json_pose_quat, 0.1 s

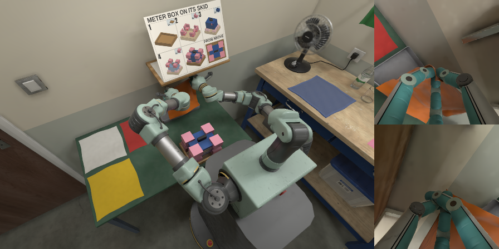R 741 -106 266, 99 -1 -11, -11 0 -99, 17, tips 0 12 140, 1 -15 142, 22 6 134. L 698 86 233, 87 0 -50, 50 0 87, 1, tips 0 7 148, 7 -6 148, -7 -6 148. Base. Camera -51 368 993, 51 -29 -81, -50 -87 0
{"right": {"position": [0.741, -0.106, 0.266], "rotation": [0.470, -0.524, 0.529, -0.474], "gripper": 0.017, "thumb": [0.000, 0.012, 0.140], "index": [0.001, -0.015, 0.142], "middle": [0.022, 0.006, 0.134]}, "left": {"position": [0.698, 0.086, 0.233], "rotation": [0.355, 0.613, 0.610, 0.354], "gripper": 0.001, "thumb": [0.000, 0.007, 0.148], "index": [0.007, -0.006, 0.148], "middle": [-0.007, -0.006, 0.148]}, "base": [0.000, 0.000, 0.000]}

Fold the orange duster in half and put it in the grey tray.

{"right": {"position": [0.745, -0.106, 0.263], "rotation": [0.466, -0.528, 0.533, -0.469], "gripper": 0.042, "thumb": [0.000, 0.023, 0.130], "index": [-0.030, -0.017, 0.118], "middle": [0.025, -0.014, 0.122]}, "left": {"position": [0.703, 0.086, 0.229], "rotation": [0.353, 0.615, 0.609, 0.356], "gripper": 0.000, "thumb": [0.000, -0.004, 0.142], "index": [-0.005, 0.003, 0.140], "middle": [0.006, 0.003, 0.140]}}
